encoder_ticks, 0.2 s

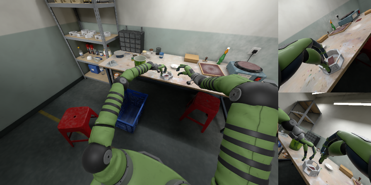R joints -24 46 -27 85 -55 -49 40, 846 -19 201, 58 52 -63, 47 42 78, 25, tips 15 21 147, 23 61 144, 6 61 144. L joints 13 70 42 43 -30 22 -33, 966 131 79, 38 -22 -90, -77 46 -44, 37, tips 15 -15 147, 23 -67 144, 6 -67 144. Torso joints 289. Camera 50 32 665, 65 27 -71, 39 -92 0
1777,2576,1738,3017,1428,1490,2505,25,15,21,147,23,61,144,6,61,144,2195,2841,2523,2542,1704,2302,1671,37,15,-15,147,23,-67,144,6,-67,144,289

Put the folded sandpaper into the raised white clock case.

1777,2576,1738,3017,1428,1491,2505,25,15,21,147,23,61,144,6,62,143,2241,2735,2505,2691,1713,2265,1719,37,16,-14,146,24,-67,144,6,-67,144,289
